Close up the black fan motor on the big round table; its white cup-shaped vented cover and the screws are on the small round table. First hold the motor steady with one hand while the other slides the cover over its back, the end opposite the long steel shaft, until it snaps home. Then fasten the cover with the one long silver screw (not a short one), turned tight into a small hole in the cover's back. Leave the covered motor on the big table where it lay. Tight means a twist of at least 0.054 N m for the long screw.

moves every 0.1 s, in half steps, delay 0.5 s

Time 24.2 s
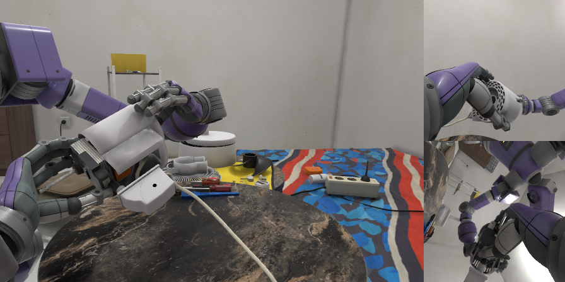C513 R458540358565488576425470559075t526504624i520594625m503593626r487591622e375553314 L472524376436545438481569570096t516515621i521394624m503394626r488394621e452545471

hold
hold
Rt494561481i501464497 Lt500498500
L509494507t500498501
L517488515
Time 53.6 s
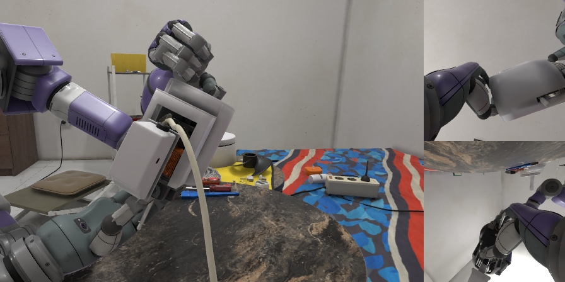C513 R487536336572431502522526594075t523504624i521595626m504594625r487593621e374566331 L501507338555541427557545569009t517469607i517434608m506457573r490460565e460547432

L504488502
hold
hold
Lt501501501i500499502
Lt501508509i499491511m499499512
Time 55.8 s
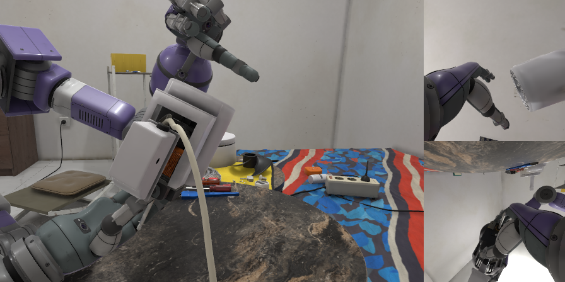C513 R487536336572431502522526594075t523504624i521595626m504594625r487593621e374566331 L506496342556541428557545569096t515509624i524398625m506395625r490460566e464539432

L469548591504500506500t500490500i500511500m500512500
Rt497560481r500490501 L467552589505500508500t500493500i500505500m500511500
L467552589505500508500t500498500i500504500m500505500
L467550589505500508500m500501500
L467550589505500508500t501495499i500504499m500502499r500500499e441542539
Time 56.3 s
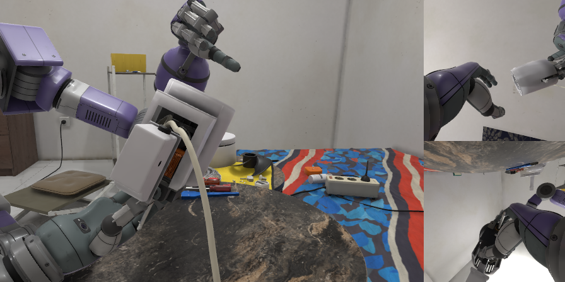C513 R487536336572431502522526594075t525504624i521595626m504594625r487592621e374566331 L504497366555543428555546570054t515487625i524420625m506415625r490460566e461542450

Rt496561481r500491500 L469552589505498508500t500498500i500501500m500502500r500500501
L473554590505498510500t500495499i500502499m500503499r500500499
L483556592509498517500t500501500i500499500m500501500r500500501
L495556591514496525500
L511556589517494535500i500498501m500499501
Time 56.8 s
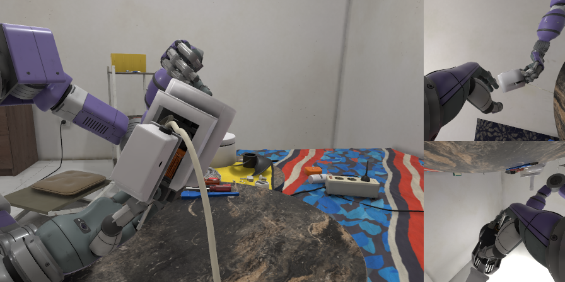C513 R487536336572431502522526594075t524504624i521595626m504594625r487592622e374566331 L495511391553548430552546572034t515478625i524430625m506428625r490460566e447553469

L525558588521494540500
L533556584523494542500
L537556583524492544500
L537556583524490544500
L537558583524492544500
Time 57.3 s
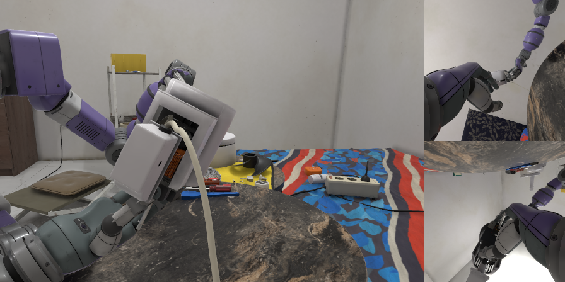C513 R487536336572431502522526594075t524504624i521595626m504594625r487592622e374566331 L489526415548559435544548576029t515475624i524431625m506431625r490460566e433560477

L537560581524492544500
L534562573523492540500e524432526
L527568558519494531500e520444518
Rt495560481r501491500 L518572543514496521500
L510566523
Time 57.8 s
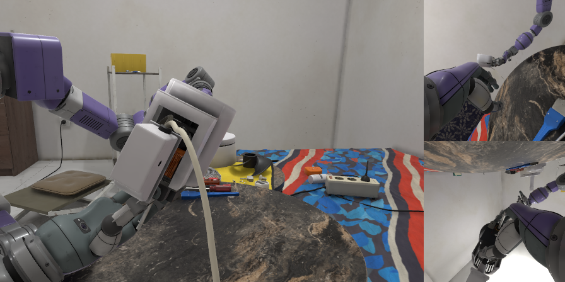C513 R487536336572431502522526594075t524504624i521595626m504594625r487592622e374566331 L497542439522585452520544587031t515476624i524430626m506430626r490460566e434550487

L503554508502498502500
L500532500
L500510498502500500500
hold
L500498500
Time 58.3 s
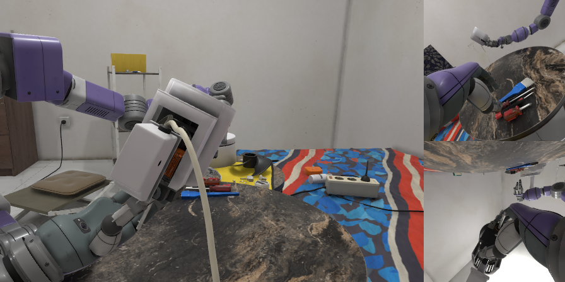C513 R487536336572431502522526594075t524504624i521595626m504594625r487593622e374566331 L503561458493595468502532595031t515476624i524430626m506430626r490460566e440536492

hold
hold
Le497482512
Le496464522
Le496456524
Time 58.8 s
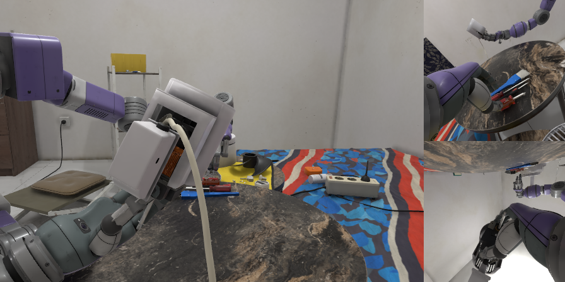C513 R487536336572431502522526594076t522504624i521595626m504594625r488593622e374566331 L504568459492595469501531595031t515476624i524430626m506430626r490460566e440538491

Le498456520
Le499458516
Le501456514
Le503458510
Le502468506
hold
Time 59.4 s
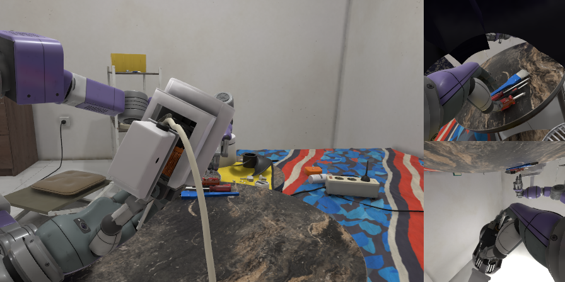C513 R487536336572431502522526594076t522504624i521595626m504594625r488593622e374566331 L504568459492595470501531595031t515476624i524430626m506430626r490460566e439531495

hold
Rt498560481
hold
hold
L500516500
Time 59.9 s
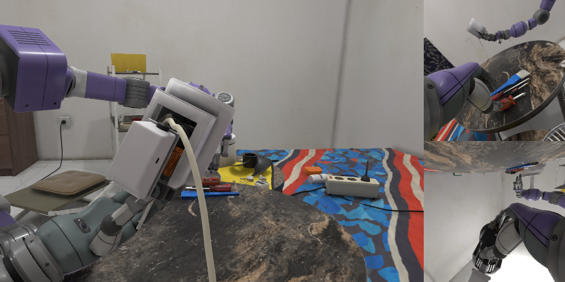C513 R487536336572431502522526594076t522504624i521595626m504594625r488593622e374566331 L504568459493595470501531595031t515476624i524430626m506430626r490460566e440521498

L500532498500502500500
L500536498e507512491
L500534500e505530490
L500526500e501528492
L500516498e500522494
L500512500e500514496
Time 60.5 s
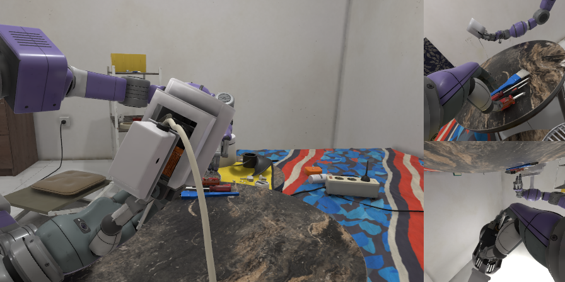C513 R487536336572431502522526594075t522504624i521595626m504594625r488593622e374566331 L504570459492595470501531595031t515476624i524430626m506430626r490460566e440520498

L500510500e502506498
hold
hold
L498504500t499502501
hold
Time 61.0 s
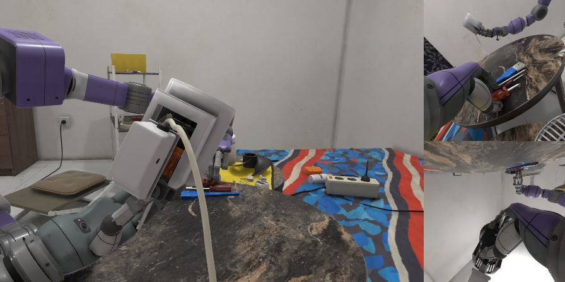C513 R487536336572431502522526594075t522504624i521595626m504594625r488593622e374566331 L504577458492595469502531595031t515476624i524430626m506430626r490460566e441526495

Lt499499501i500504500m500503500
Rt499560481r500491500 Lt499496500i500506500m500506500
Lt499495500i500506500
Lt500495500i500506500m500505500
Lt500499499i500502499m500499500
Lt500493498i499504498m500503498r500500499
Lt501487496i499507497m500506497r500500497
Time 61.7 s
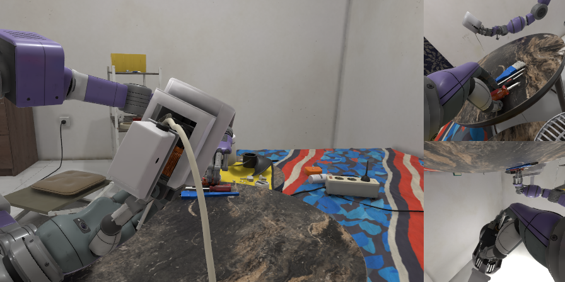C513 R487536336572431502522526594075t522504624i521595626m504594625r488593622e374566331 L504578458492595470502530595030t516475624i524430626m506430626r490460566e441526495

Lt501483495i499509497m500508497
Li499509498r500500497
Lr500500497
hold
Lt502485496r500500497
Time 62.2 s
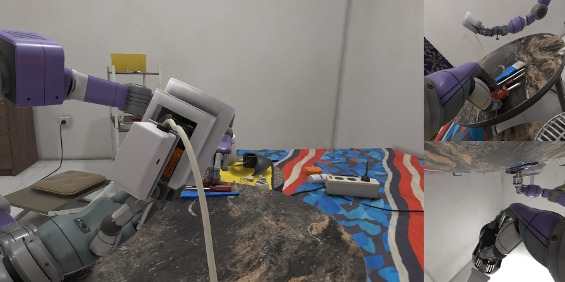C513 R487536336572431502522526594075t523504624i521595626m504594625r487593621e374566331 L504578458492595470502531595022t515472624i524435625m506434625r490460566e441526495

hold
Lr500499497
L498498500
L498492500
L500486500r500499498
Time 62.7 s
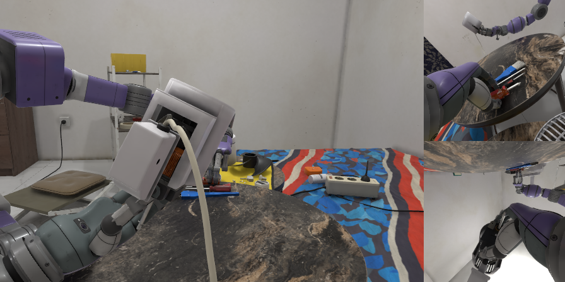C513 R487536336572431502522526594075t523504624i521595626m504594625r487593621e374566331 L504579458492595469502531595020t515470624i524436625m507435625r490460561e441526495

L500480500
L500474500
L498468500
L498462500
L500460502
L500474500
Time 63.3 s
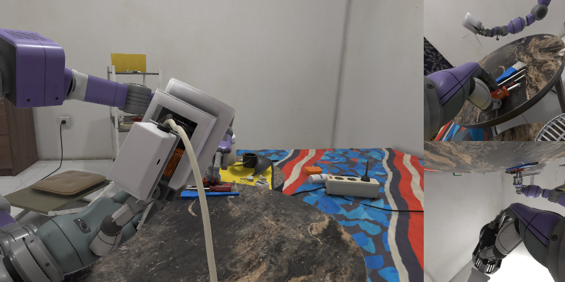C513 R487536336572431502522526594075t523504624i521595626m504594625r487593621e374566331 L504577458492595470502531595020t515470624i524436625m507435625r490459557e441526496

hold
hold
hold
L500474500
L500448496498500498500
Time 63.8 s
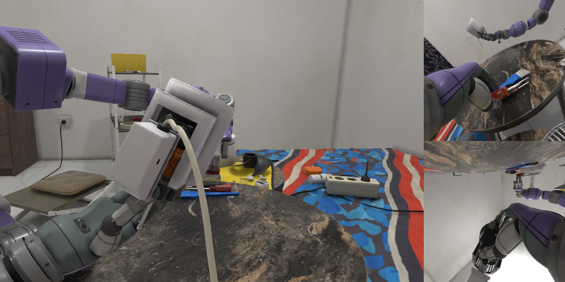C513 R487536336572431502522526594075t523504624i521595626m504594625r487593621e374566331 L504569458492595470502531595020t515470624i524436625m507435625r490458556e440523497

L502440472491502491500
L503442444487504483500
L506448423482504475500e492510503
L507456411478504472500
L508460405476504472500
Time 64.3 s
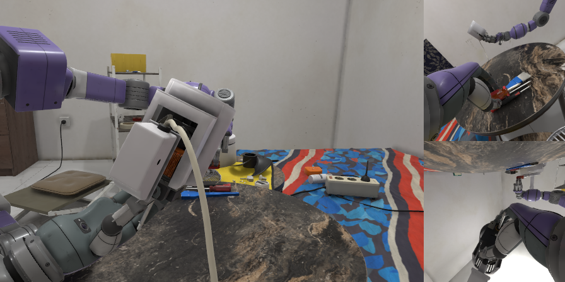C513 R487536336572431502522526594075t523504624i521595626m504594625r487593621e374566331 L504563458493595469502531595020t515470624i524436625m507435625r490458556e440523497

L508462405476504472500
L509462407475504470500
L508460405475504470500
L508456405478504472500e519500484
L507452409482504473500e523488484
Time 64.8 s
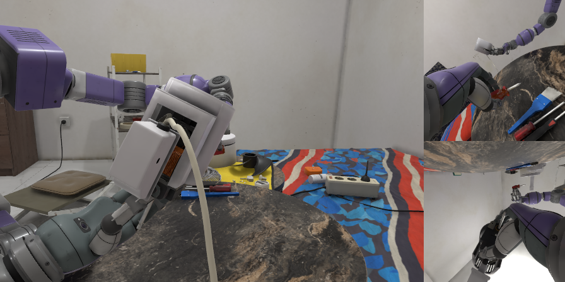C513 R487536336572430502522526594075t523504624i521595626m504594625r487593621e375566331 L506549439510589455513543589020t515470624i524436625m507435625r490458556e438525498

L503446413488502473500e526490480
L501438416494502474500e530494473
L500430420500502476500e536486469
L498426426504500480500e539490461
L496420426507500481500e544496448
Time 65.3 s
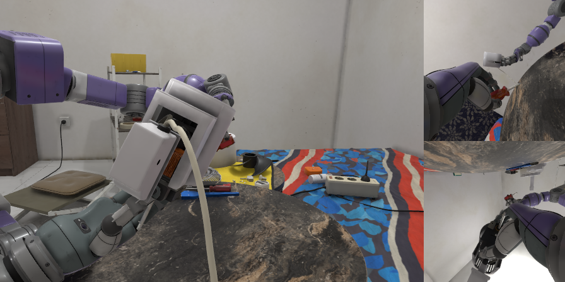C513 R487536336572431502522526594075t523504624i521595626m504594625r487593621e374566331 L510537412529573438529555578020t515470624i524436625m507435625r490458556e442527495

L494418426509500481500
L494416426511500481500
L494418430511500481500
L494418430511498481500
L492420428511498483500
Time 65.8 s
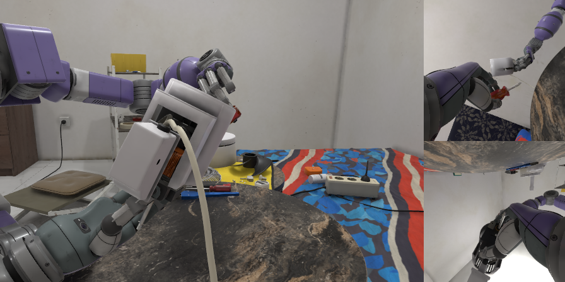C513 R487536336572431502522526594075t523504624i521595626m504594625r487593621e374566331 L510519391542565437542548577020t515470624i524436625m507435625r490458556e451524487

L494424420517492485500
L497438418523484490500
L502460424528472500500
L507486433531462508500
L509504443531458514500
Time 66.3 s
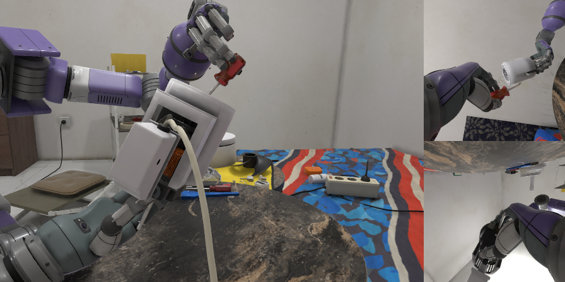C513 R487536336572431502522526594075t523504624i521595626m504594625r487593621e374566331 L509500373552563443548534581020t515470624i524436625m507435625r490458556e464519467

L510512447529458516500
L510518453529458514500
L511520457529456512500
L505522465525458510500
L502524474521460508500
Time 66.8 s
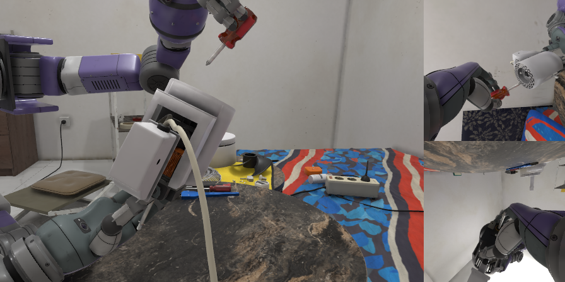C513 R487536336572431502522526594075t523504624i521595626m504594625r487593621e374566331 L510487352563573474529509595020t515470624i524436626m507435625r490458556e471503439

L503522484516468505500
L501516488512476503500
L500510494506486502500
hold
hold
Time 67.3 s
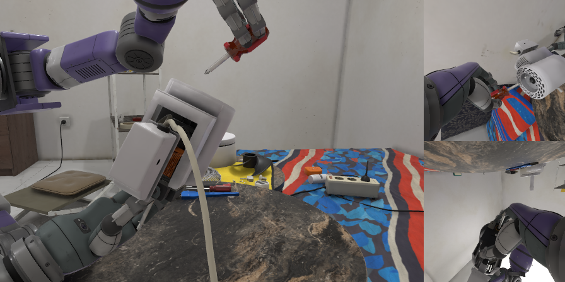C513 R487536336572431502522526594075t523504624i521595626m504594625r487593621e374566331 L512492342554582519489485598020t515470624i524436626m507435625r490458556e466489415

hold
L488500503500494480500
L476500506499488460500e521518536
L472498506500486456500
L472494504501486458500
L476496502501488466500
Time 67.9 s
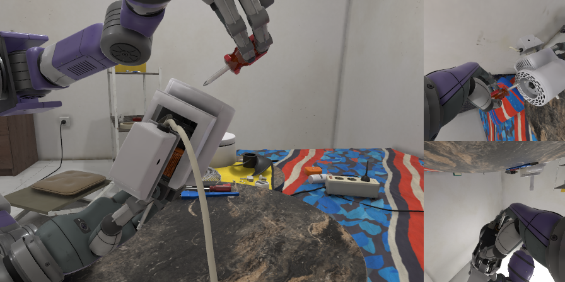C513 R487536336572431502522526594075t523504624i521595626m504594625r487593621e374566331 L512495340549581533475477594020t515470624i524436626m507435625r490458556e461486406

L482498501502490476500
L490500499501494488500
L494502498
L496506500
L496506500
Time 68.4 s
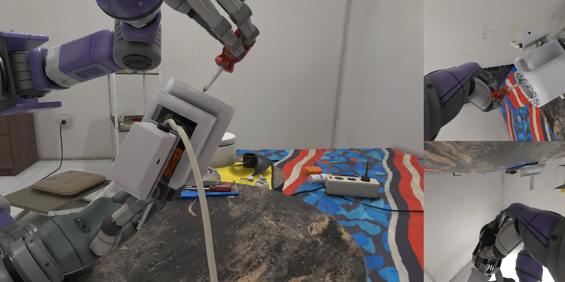C513 R487536336572431502522526594075t523504624i521595626m504594625r487593621e374566331 L508494342566565538462485591020t515470624i524436626m507435625r490458556e465489412

L496506498
L496506498500504500500
L496506502492522499500
Rt497560481r500490501 L497504508482540495500t505485496i499509497m499508497r500499499
L495504512477548494500
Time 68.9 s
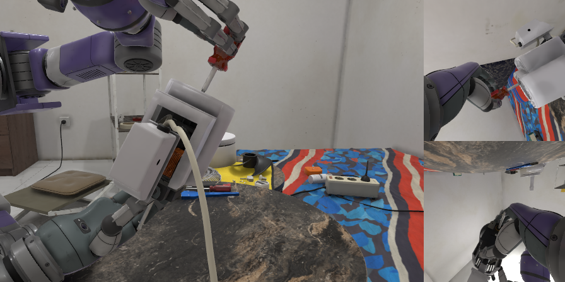C513 R487536336572431502522526594075t523504624i521595626m504594625r487593621e374566331 L505494342573554542455492589020t515470624i524436626m507435625r490458556e465490412

L495506512475554494500e521540605
L497506512473558494500
L499506514471562492500
L499506514469566492500
L499506514469568492500
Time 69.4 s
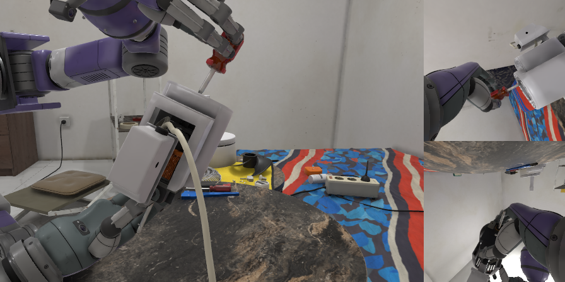C513 R487537336572431502522526594075t524504624i521595626m504594625r487593621e374566331 L505494342578555532464496593020t514470624i524436625m507435625r490458556e468494419

L501504512471558492500
L505504510475546494500e489530541
L505504508480540496500e493548513
L506506505480540496500e495572486
L506506505477546494500
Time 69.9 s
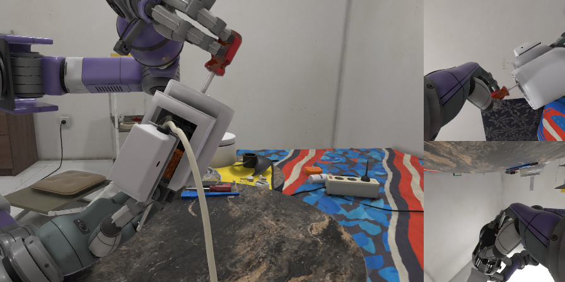C513 R487536336572431502522526594075t524504624i521595626m504594625r487593622e374566331 L504495343582548469523523595020t516471624i524436625m506436625r490457555e470506448

L508508505475548494500
L508506505475550492500
L508506505473554492500
L508508503473552494500
L506506502477546494500
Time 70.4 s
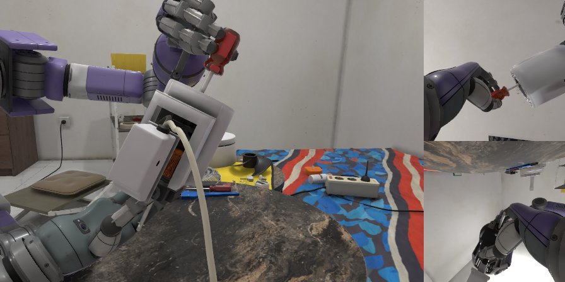C513 R487536336572431502522526594075t524504624i521595626m504594625r487593622e374566331 L504495343560532427562539568020t515471624i524436625m506436625r490457555e467518457

L502504500486530495500
Lt502484495m500506498
hold
hold
L500500500
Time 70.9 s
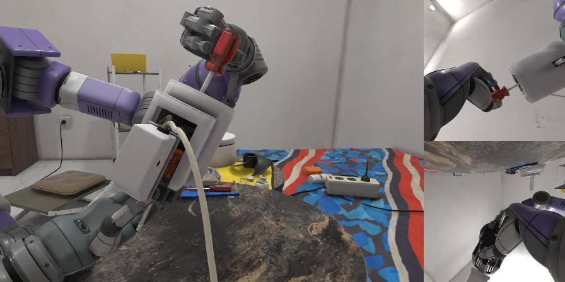C513 R487536336572431502522526594075t524504624i521595626m504594625r487593622e374566331 L505496344520509402586545522020t516471624i524436625m506436625r490457555e467530437

L502498502
Rt496560481m501481497r501491500 L502494502
L502492500502496500500
L500490498510480501500
L496490498522462504500
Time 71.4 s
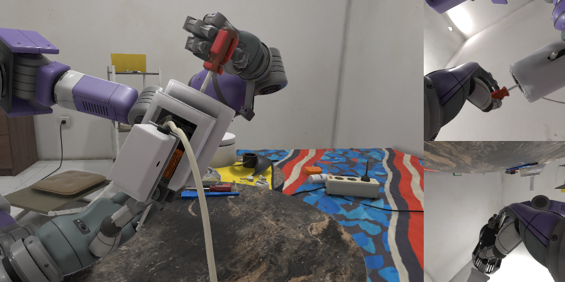C513 R487536336572431502522526594075t524504624i521595626m504594625r487593622e374566331 L505496344507503400589544507020t515470624i524436625m506436625r490457555e468527429

L490490495535448507500
L487490489541440507500e504458594
L489490487541440509500
L493492487541444511500
L497494486541446513500
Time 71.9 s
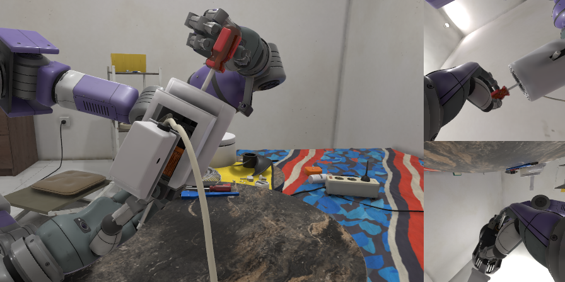C513 R487536336572431502522526594075t523504624i521595626m505594625r488593622e375566331 L506495344514507401588544515020t516470624i524436625m506436625r490457555e468527432

R500496500 L503496484545442516500
L511498481552434522500
L516498481552430526500
L519500486550432528500
L516502495542440527500
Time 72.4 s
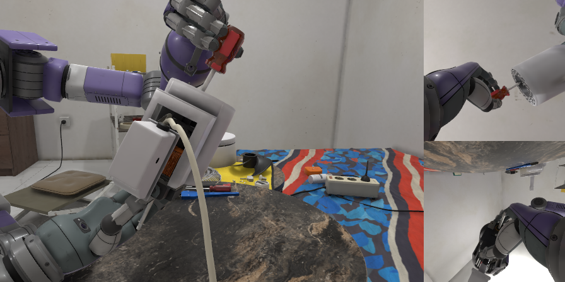C513 R487536336572430502522526594076t523504624i521595626m505594625r488593622e374566331 L505494341557542429563534570020t516470624i524436625m506436625r490457555e469515451

L514504497534448523500
L510502499523464516500
L502500500511486507500
hold
L498498500500500500500
